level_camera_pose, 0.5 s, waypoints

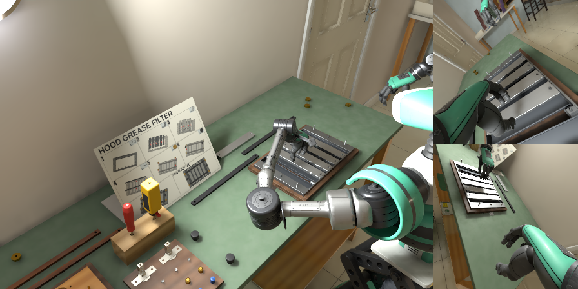R 744 839 1349, 0 100 0, -99 0 13, 40, tips 14 20 124, 24 74 126, 7 75 125, -10 40 66, -21 40 59. L 321 930 1111, 2 100 5, -67 5 -74, 38, tips 15 -20 124, 24 -73 125, 6 -74 126, -10 -43 56, -22 -42 51. Base. Camera 991, 1 62 78, 100 -1 0
R686710587500600500401500513040t500500500i500500500m500500500r500500500l500500500 L580733528502600505433505426038t500500500i500500500m500500500r500500500l500500500 B500500500

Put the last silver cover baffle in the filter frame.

Rl499500499 L560726539500600505482505402039i500499500m501499500r500502507l501504507
